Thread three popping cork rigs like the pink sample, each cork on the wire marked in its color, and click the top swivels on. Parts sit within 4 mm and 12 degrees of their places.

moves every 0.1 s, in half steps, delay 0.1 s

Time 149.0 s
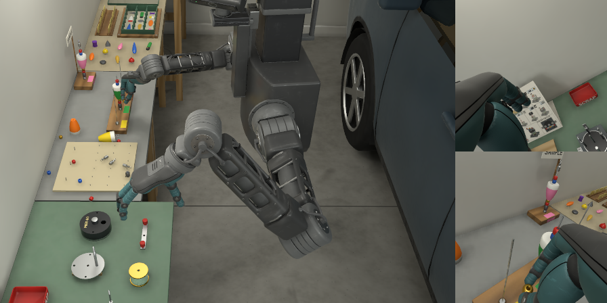C540 R413809693471594481447501585003t515533624i516558625m506544570r490541562e521777721 L470709452500600501599499516096t515512623i521394624m504394625r487393622e553728453

R513464605e546474516
R511464606t501504499i501496499e538482509
R507464604e528486507
R501462604e516486507
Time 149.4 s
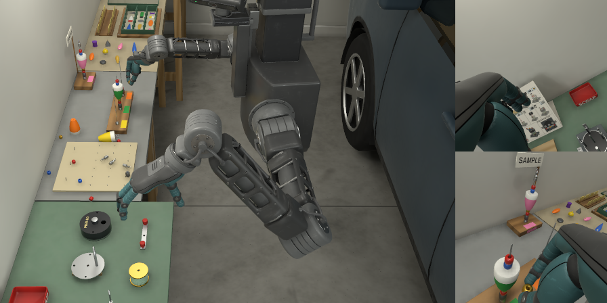C540 R416801715471594481447501585003t515533624i516558626m506544570r490541561e530771725 L470709452500600501599499516096t515512623i521394624m504394625r487393622e553728453

R491462603e500484510
R478460602e482478513
R469462587e471474518
R465468561
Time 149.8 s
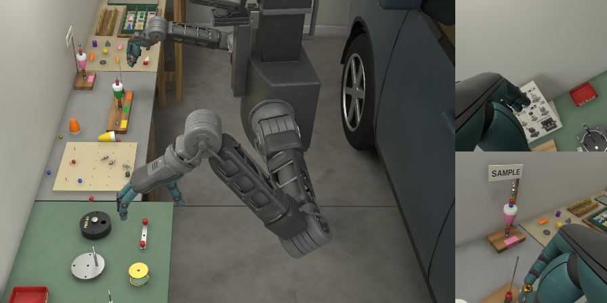C540 R413793736471594481447501585003t515534624i516558626m506544570r490541561e531767727 L470709452500600501599499516096t515512623i521394624m504394625r487393622e553728453

R468480534502502500500
R474490511
R484498499
R494500499
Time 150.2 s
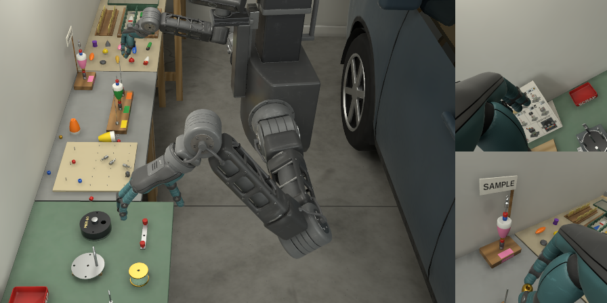C540 R406790743471594482447500585003t515534624i516558626m506544570r490541561e524763730 L470709452501600501599499516096t515512623i521394624m504394625r487393622e553728453

hold
hold
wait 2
R491500496
R484502491
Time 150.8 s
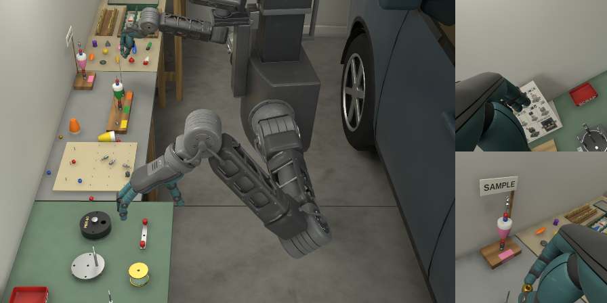C540 R406790743471594482447500585003t515534624i516558626m506544570r490541561e524762730 L470709452501600501599499516096t515512623i521394624m504394625r487393622e553728453

R475510486
R475518486
R484518491
R493514495
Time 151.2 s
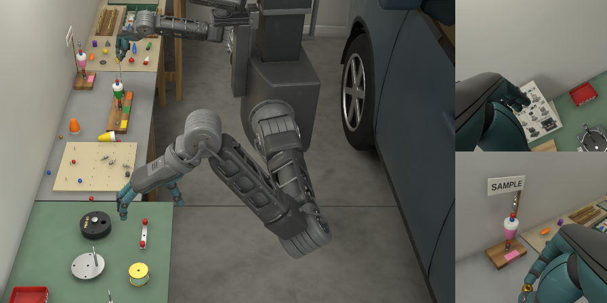C540 R401792740471594482447500585003t515534624i516558626m506544570r490541561e520760731 L470709452501600501599499516096t515512623i521394624m504394625r487393622e553728453

R500512498
R500512500
R500514500
R500514500
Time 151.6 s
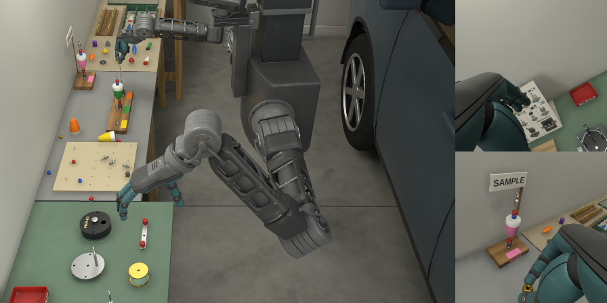C540 R401795740471594482447500585003t515533624i516558626m506544570r490541561e519761731 L470709452501600501599499516096t515512623i521394624m504394625r487393622e553728453

R500510500
hold
hold
hold
R500512500e502496502
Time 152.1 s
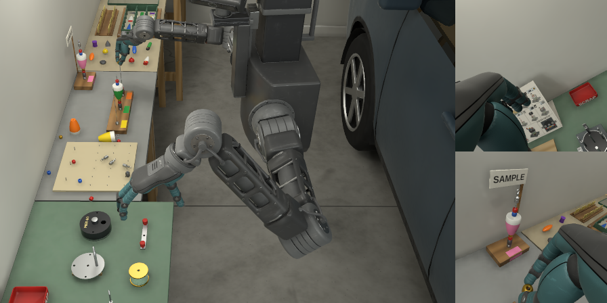C540 R401796740471594482447500585003t515533624i516558626m506544570r490541561e520761731 L470709452501600501599499516096t515512623i521394624m504394625r487393622e553728453

R500530500
R500560500
R500584500
R500596500
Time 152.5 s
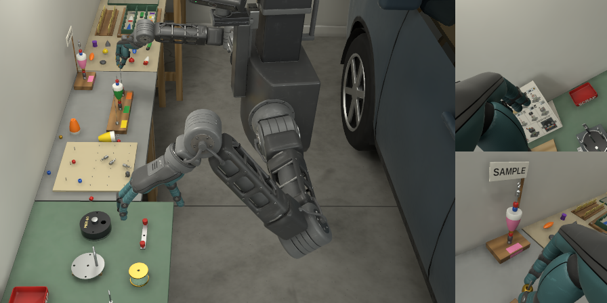C540 R401803740471594482447500585003t515533624i516558626m506544570r490541561e520762730 L470709452501600501599499516096t515512623i521394624m504394625r487393622e553728453

R500594500e499528484
R500576500e497522486
R500558500e498516490
R500536500e499512492
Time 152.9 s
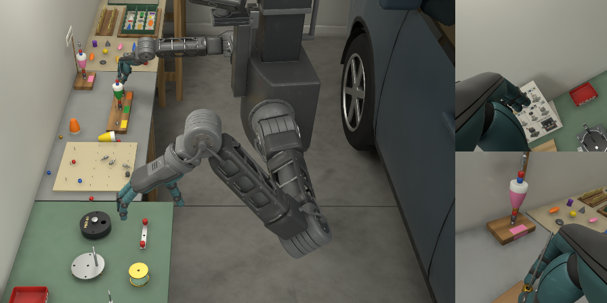C540 R401821740471594482447500585003t515533624i516558626m506544570r490541561e520768727 L470709452501600501599499516096t515512623i521394624m504394625r487393622e553728453

R500520500e499508494
R500510500e500504498
Re500502500
hold
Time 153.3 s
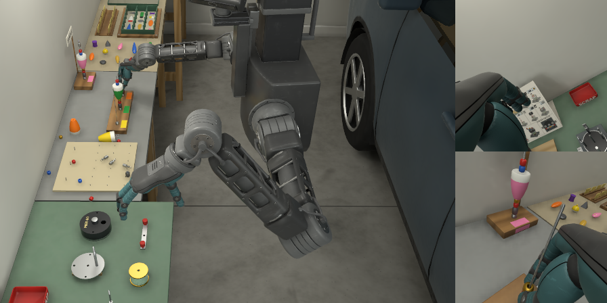C540 R401826740471594482447500585003t515533624i516558625m506544570r490541561e519770726 L470709452501600501599499516096t515512623i521394624m504394625r487393622e553728453

hold
Rt500502500i500499500
Rt499500500i500499500
Rt500498500i500502500
Rt500496500i500504500
Rt500494500i499507500m500500501r500500501
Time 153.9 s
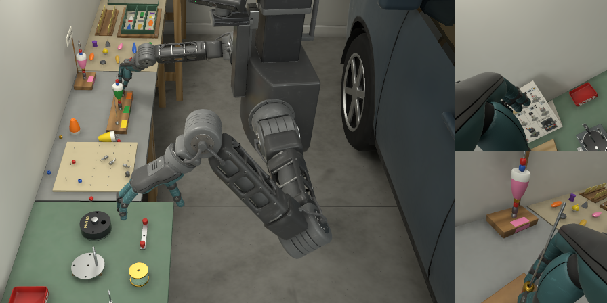C540 R401827740471594482447500585004t515532625i516559626m506544570r490541561e519770726 L470709452501600501599499516096t515512623i521394624m504394625r487393622e553728453

Rt500497500i499506500m500500502r500499503
Rm500500502r500499504
Rm500500502
Rm500500502
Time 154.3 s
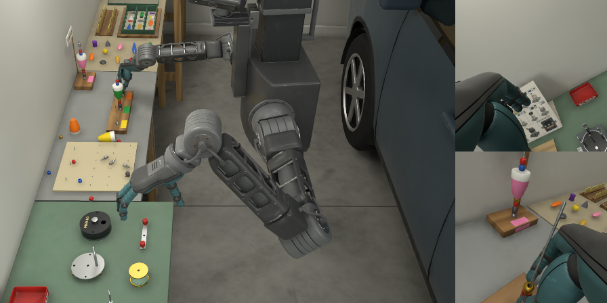C540 R401827740471594482447500585012t515528624i516565626m506544571r490541564e519770726 L470709452501600501599499516096t515512623i521394624m504394625r487393622e553728453

Rm500500502r500500501
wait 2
R505498503t500489500i500511500
R511496506t500483500i500517500
R525488512
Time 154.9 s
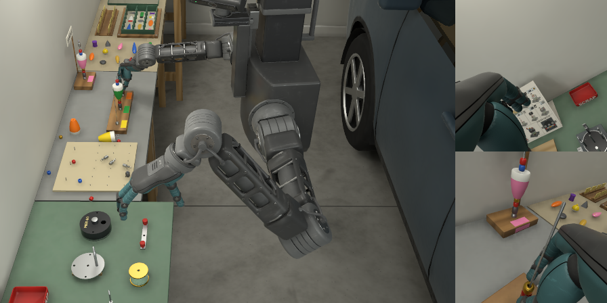C540 R401826740471594482447500585015t515526625i515568626m506544574r490540566e519770726 L470709452500600501599499516096t515512623i521394624m504394625r487393622e553728453

R536476518
R546448520
R548420516
R537400503498500502500
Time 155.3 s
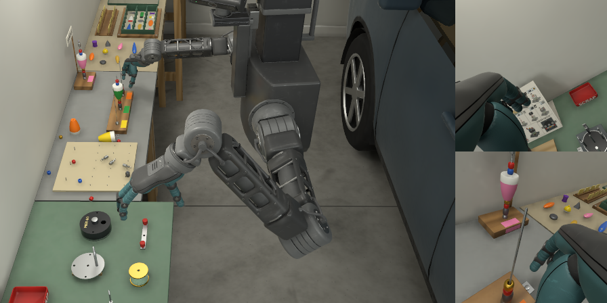C540 R408821743471594482448500585037t515511624i515582626m506544574r490540566e527767728 L470709452500600501599499516096t515512623i521394624m504394625r487393622e553728453

R523394492495502507500
R501398471494506511500e513494502
R483412450494508513500e491492504
R461434432494506513500e471492507
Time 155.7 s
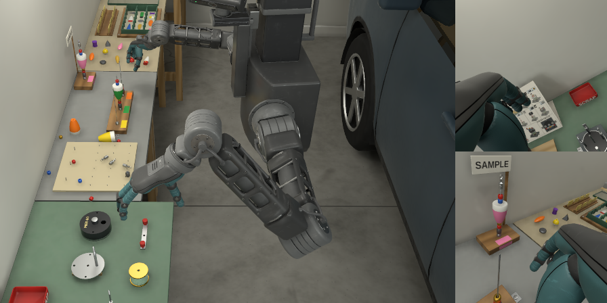C540 R413800741466592480449500586038t515511624i515583626m506544574r490540566e534765729 L470709452500600501599499516096t515512623i521394624m504394625r487393622e553728453

R448460418494506513500e455492508
R439480412494508513500e443488509
R435492410492508514500e434484506
R433502411493506516500e431486503
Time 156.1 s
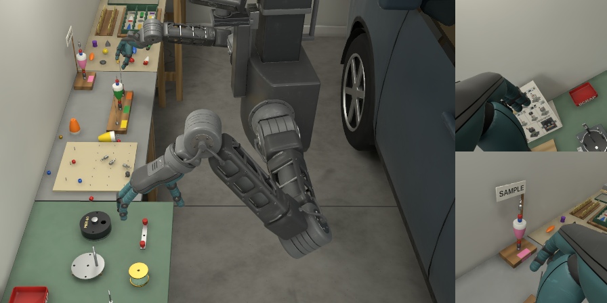C540 R403790725457588479454499589038t515511624i515583626m506544574r490540566e525763730 L470709452501600501599499516096t515512623i521394624m504394625r487393622e553728453

R433510413495506515500e428498493
R433516413494508513500e424524475
R433520413492508514500
R435526410492506514500
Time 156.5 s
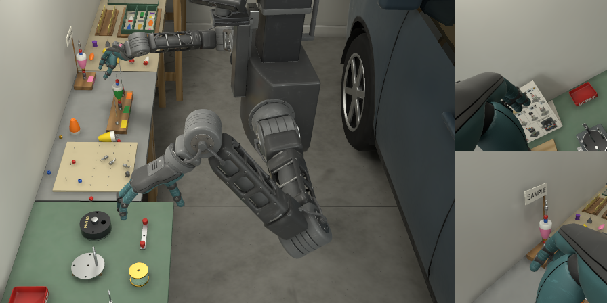C540 R389791707447582478459498591038t515511624i515583626m506544574r490540566e510763728 L470709452501600501599499516096t515512623i521394624m504394625r487393622e553727453

R437530410492506514500
R437536412495506515500
R442546415495506515500
R460566428495508515500e471550434
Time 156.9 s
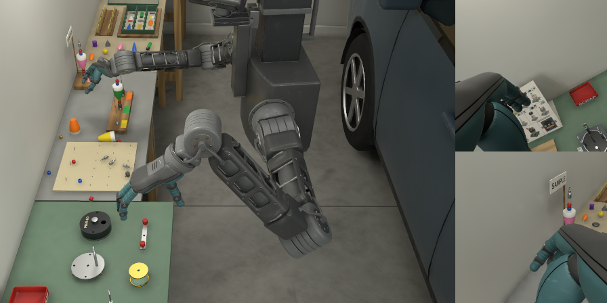C540 R375796689438575477464499593038t515511624i515583626m506544574r490540566e496777714 L470709452501600501599499516096t515512623i521394624m504394625r487393622e553728453

R480584447493508516500
R505600475494506513500
R524604498494506511500
R526592509e535522491
